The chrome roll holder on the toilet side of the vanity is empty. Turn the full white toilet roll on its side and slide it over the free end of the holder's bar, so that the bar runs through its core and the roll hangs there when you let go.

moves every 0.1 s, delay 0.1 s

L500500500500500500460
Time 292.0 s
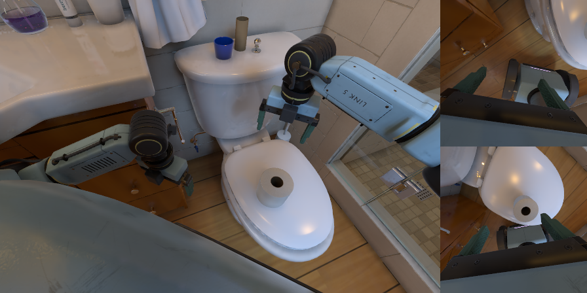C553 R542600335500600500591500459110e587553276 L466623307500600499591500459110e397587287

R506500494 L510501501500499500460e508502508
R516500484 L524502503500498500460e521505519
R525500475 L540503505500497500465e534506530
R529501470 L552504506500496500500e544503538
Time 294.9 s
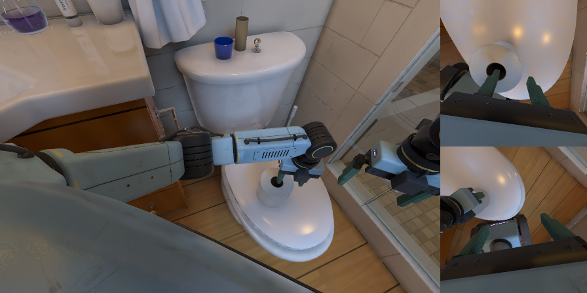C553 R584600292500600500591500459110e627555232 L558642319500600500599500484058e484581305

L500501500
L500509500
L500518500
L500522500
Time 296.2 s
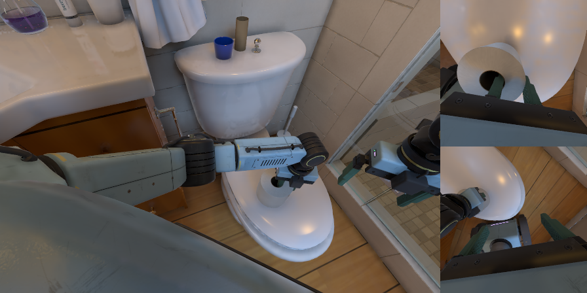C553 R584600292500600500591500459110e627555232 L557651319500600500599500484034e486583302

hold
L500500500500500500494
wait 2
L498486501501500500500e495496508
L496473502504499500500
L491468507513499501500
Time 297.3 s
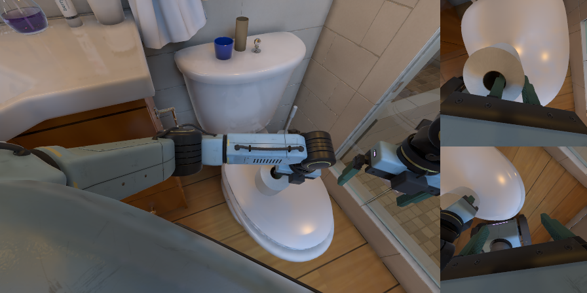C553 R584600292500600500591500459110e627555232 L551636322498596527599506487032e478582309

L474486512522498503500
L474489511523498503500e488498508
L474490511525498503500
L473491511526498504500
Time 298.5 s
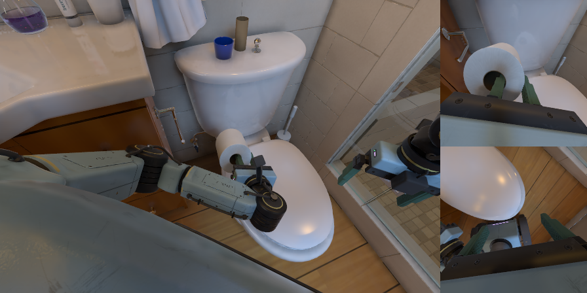C553 R584600292500600500591500459110e627555232 L517624335486528595597521508032e454595303

hold
hold
L500500500
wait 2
L486505498504497498500e489507491
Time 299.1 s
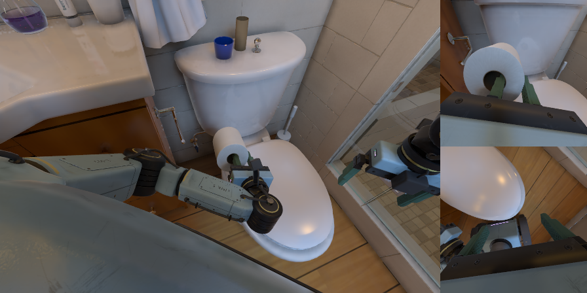C553 R584600292500600500591500459110e627555232 L517623335485526595597521509032e454595303

L470510496509494496500e478514482
L458515494512492495500e471518475
L453516494514491495500e470517473
L451516495515490495500e472515472
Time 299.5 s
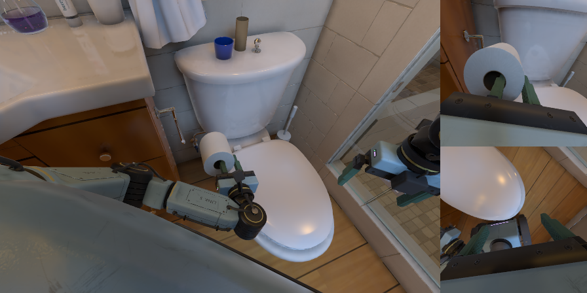C553 R584600292500600500591500459110e627555232 L504628334478515596597513521032e447600297

L453515498514490494500e475512474
L461512507510493496500e478507479
L470507517506496498500e481504485
L478503526e485502490
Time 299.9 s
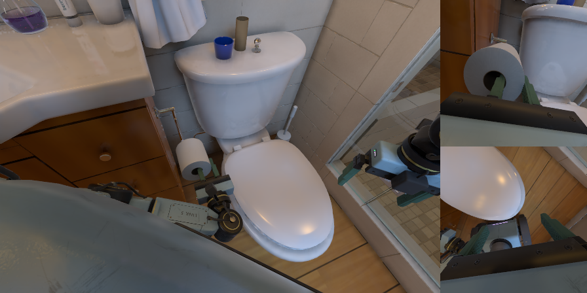C553 R584600292500600500591500459110e627555232 L484634336466500594594501534032e434605285

L485502530e490501493
L488500532e494501494
L490499533500500500500e497499500
L492500533
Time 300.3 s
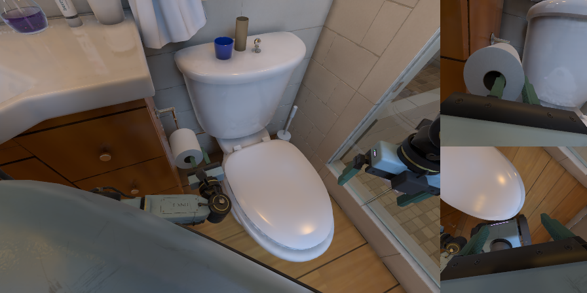C553 R584600292500600500591500459110e627555232 L479634348465500594594500535032e431605283

L492499533
L491499530
L491499528
L490500525
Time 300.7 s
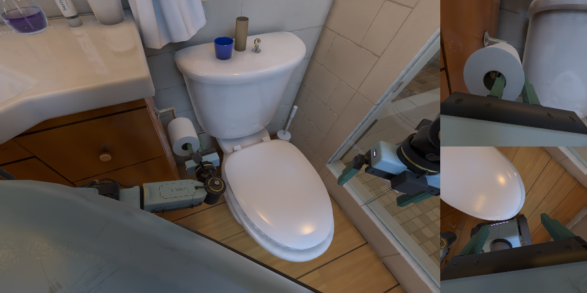C553 R584600292500600500591500459110e627555232 L475634363465500594594500535032e430603288

L491501522
L494506515
L496511509
L499508504
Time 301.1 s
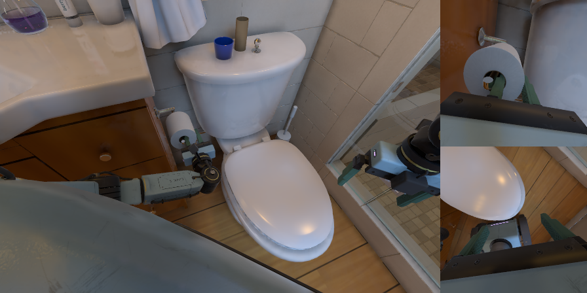C553 R584600292500600500591500459110e627555232 L472637370465499594594500535032e431602290

L500503501
hold
hold
L500499500500500500510
hold
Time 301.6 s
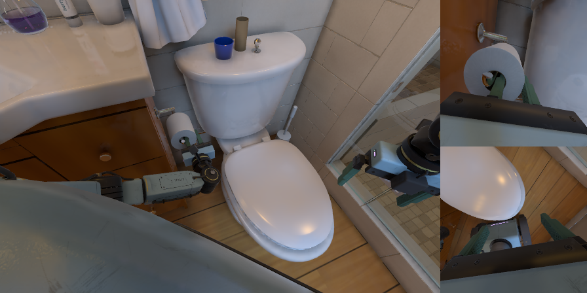C553 R584600292500600500591500459110e627555232 L472638370466500594594500534032e432602290

hold
hold
L497502499500499501506
L497507499
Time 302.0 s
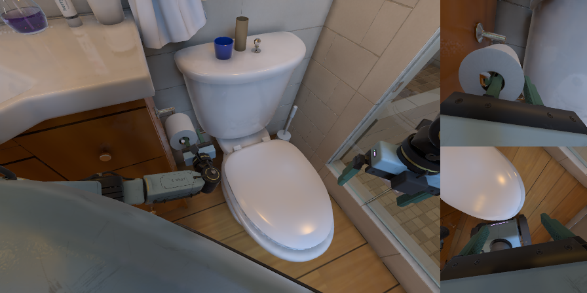C553 R584600292500600500591500459110e627555232 L473637371466500594594499534043e433602290

L497509492500500500511
L501507483
L507501476
L511500474
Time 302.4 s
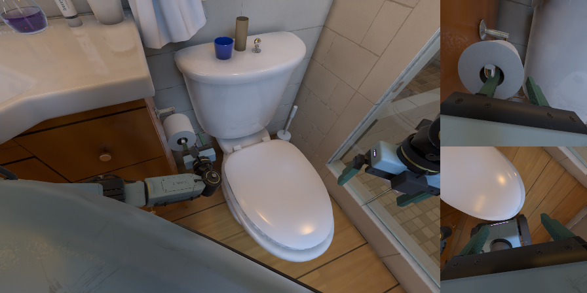C553 R584600292500600500591500459110e627555232 L472640368465500594594500535055e433603288

L512500473e502504492
L515497471
L519494469500500500540
L521491469500500500540
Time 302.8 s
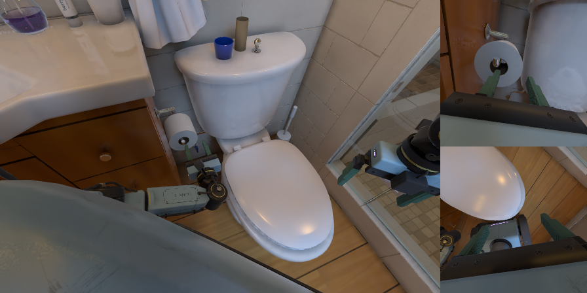C553 R584600292500600500591500459110e627555232 L479639354466500594594500534055e434606283

L520490473500499500540
L517493479500499500535
L510495487
L504498495
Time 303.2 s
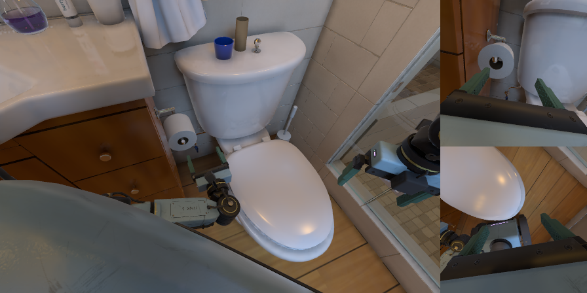C553 R584600292500600500591500459110e627555232 L487635344465500594594500535110e438608279

hold
L500500500
hold
hold
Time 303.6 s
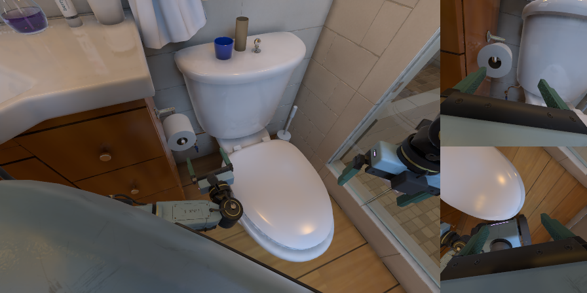C553 R584600292500600500591500459110e627555232 L487635343465500594594500535110e438608279

hold
hold
hold
hold
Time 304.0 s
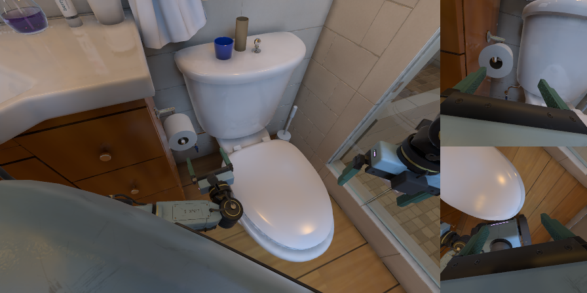C553 R584600292500600500591500459110e627555232 L487635343465500594594500535110e438608279

hold
hold
hold
hold
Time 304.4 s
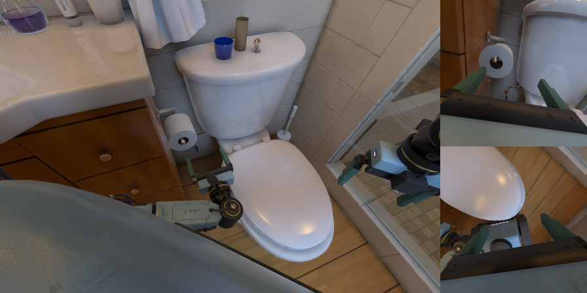C553 R584600292500600500591500459110e627555232 L487635343465500594594500535110e438608279

hold
hold
hold
hold
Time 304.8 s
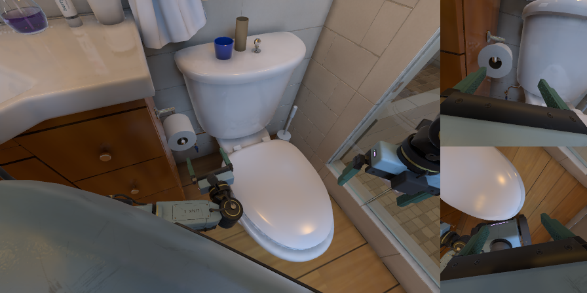C553 R584600292500600500591500459110e627555232 L487635343465500594594500535110e438608279

hold
hold
hold
hold
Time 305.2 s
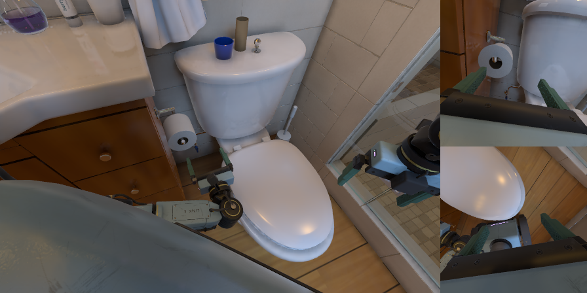C553 R584600292500600500591500459110e627555232 L487635343465500594594500535110e438608279

hold
hold
hold
hold
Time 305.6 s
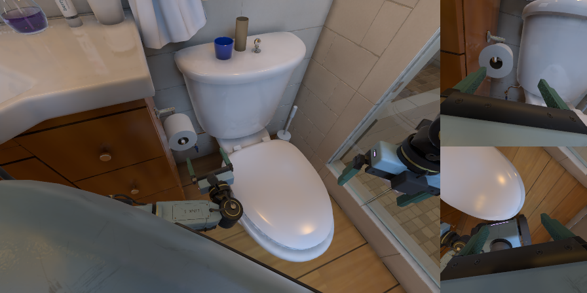C553 R584600292500600500591500459110e627555232 L487635343465500594594500535110e438608279

done
